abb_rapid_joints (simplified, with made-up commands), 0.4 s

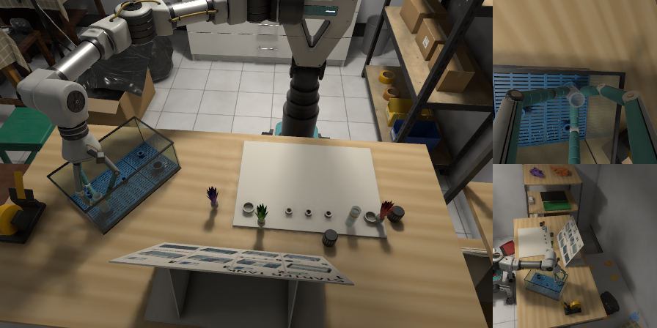R joints 106 60 -97 51 -84 77 -133, 716 -551 81, 26 1 -96, 52 -84 14, 19, tips 0 -16 199, 13 8 199, -15 8 199. Torso joints 239. Base. Camera 1099 -83 795, -61 -10 -79, -14 99 -2
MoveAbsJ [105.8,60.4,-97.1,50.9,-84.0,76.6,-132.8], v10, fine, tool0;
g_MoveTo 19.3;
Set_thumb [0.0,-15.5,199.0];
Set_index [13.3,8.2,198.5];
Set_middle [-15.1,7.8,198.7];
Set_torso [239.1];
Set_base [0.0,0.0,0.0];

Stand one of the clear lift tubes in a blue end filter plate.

MoveAbsJ [105.6,60.4,-97.1,50.7,-83.9,76.4,-132.9], v10, fine, tool0;
g_MoveTo 4.7;
Set_thumb [-1.0,-2.0,194.5];
Set_index [-1.5,-1.5,193.2];
Set_middle [3.5,-2.5,190.7];
Set_base [0.0,-0.2,0.0];
